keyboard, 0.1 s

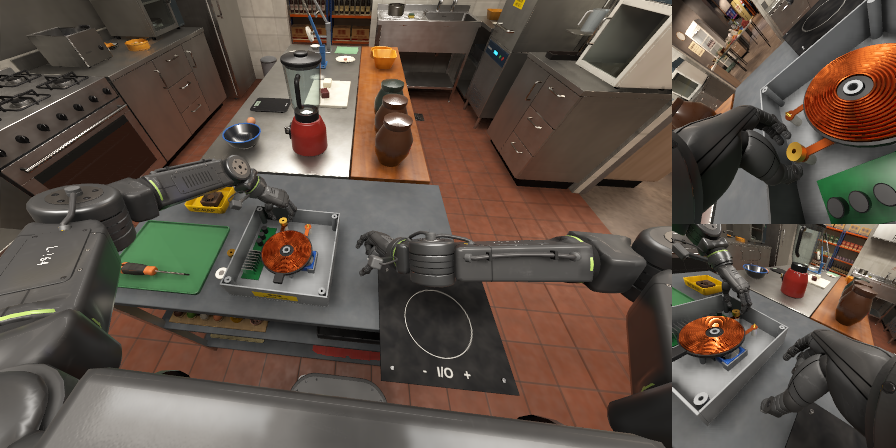R 59 470 268, -43 90 -2, -6 0 100, 40, tips 12 3 105, 13 75 105, 5 36 62, -8 34 56, -17 33 50. L -173 548 460, -2 100 0, -100 -2 -7, 37, tips 13 -15 104, 20 -64 106, 6 -64 105, -8 -34 55, -18 -33 50. Base. Head 6 52. Camera 623, 0 78 62, 100 0 0

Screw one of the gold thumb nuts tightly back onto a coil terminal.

R> x1 L> r2 q8
